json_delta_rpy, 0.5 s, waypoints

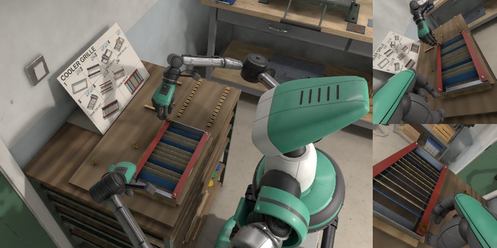R 551 -143 98, 0 0 -100, 4 100 0, 22, tips 15 28 124, 23 65 125, 6 65 125, -10 40 66, -21 39 59. L 471 257 200, 0 -6 -100, -33 94 -5, 12, tips 15 -28 124, 15 -66 126, 7 -44 74, -10 -40 66, -21 -39 60. Base. Camera 121 662 1080, 26 -60 -75, -91 -40 1

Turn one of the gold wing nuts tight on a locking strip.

{"right": {"position": {"x": 0.3, "y": 8.5, "z": -0.9}, "rotation": {"roll": 0.0, "pitch": 0.0, "yaw": 48.3}, "thumb": {"thumb_x": 0.3, "thumb_y": -0.2, "thumb_z": 0.6}, "index": {"index_x": 0.0, "index_y": 0.1, "index_z": 0.0}, "middle": {"middle_x": 0.0, "middle_y": -0.2, "middle_z": 0.0}, "ring": {"ring_x": 0.0, "ring_y": -0.4, "ring_z": -0.5}, "little": {"little_x": 0.2, "little_y": 0.0, "little_z": 0.0}}, "left": {"position": {"x": 0.0, "y": 0.2, "z": -0.1}, "thumb": {"thumb_x": 0.1, "thumb_y": 0.5, "thumb_z": 0.0}, "index": {"index_x": -0.1, "index_y": 0.3, "index_z": -0.1}, "middle": {"middle_x": 0.0, "middle_y": -0.3, "middle_z": -0.4}, "ring": {"ring_x": 0.0, "ring_y": -0.2, "ring_z": 0.0}, "little": {"little_x": 0.2, "little_y": 0.0, "little_z": 0.1}}}
